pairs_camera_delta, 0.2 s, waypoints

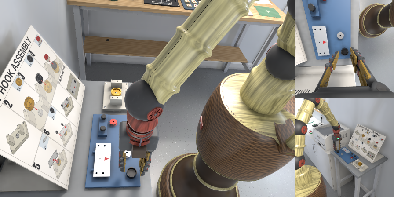R -43 194 646, -14 69 71, 99 3 16, 43. Camera 658, 13 -69 -71

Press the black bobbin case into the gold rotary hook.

position x=-3 y=+15 z=+14 rotation rx=+0.2 ry=-0.3 rz=-0.7
